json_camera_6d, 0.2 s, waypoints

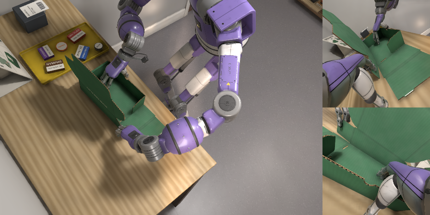R -204 -117 1402, -11 47 87, -76 53 -38, 96, tips 15 -13 123, 22 105 124, 4 103 125, -12 107 122. L -122 135 1242, -20 42 88, 62 75 -22, 83, tips 16 2 124, 21 -96 125, 5 -96 125, -12 -96 121. Base. Camera 1201, 13 -49 -87
{"right": {"position": [-0.204, -0.117, 1.402], "rotation": [0.639, 0.706, -0.305, -0.762, 0.526, -0.379], "gripper": 0.096, "thumb": [0.015, -0.013, 0.123], "index": [0.022, 0.105, 0.124], "middle": [0.004, 0.103, 0.125], "ring": [-0.012, 0.107, 0.122]}, "left": {"position": [-0.122, 0.135, 1.242], "rotation": [0.755, -0.509, 0.413, 0.624, 0.751, -0.215], "gripper": 0.083, "thumb": [0.016, 0.002, 0.124], "index": [0.021, -0.096, 0.125], "middle": [0.005, -0.096, 0.125], "ring": [-0.012, -0.096, 0.121]}, "base": [0.000, 0.000, 0.000]}

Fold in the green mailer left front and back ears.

{"right": {"position": [-0.203, -0.114, 1.412], "rotation": [0.644, 0.702, -0.304, -0.762, 0.551, -0.340], "gripper": 0.096, "thumb": [0.015, -0.013, 0.123], "index": [0.021, 0.105, 0.124], "middle": [0.005, 0.098, 0.127], "ring": [-0.012, 0.107, 0.122]}, "left": {"position": [-0.112, 0.109, 1.261], "rotation": [0.757, -0.508, 0.410, 0.622, 0.753, -0.214], "gripper": 0.083, "thumb": [0.015, 0.002, 0.124], "index": [0.021, -0.098, 0.126], "middle": [0.005, -0.096, 0.125], "ring": [-0.012, -0.096, 0.121]}, "base": [0.000, 0.000, 0.000]}
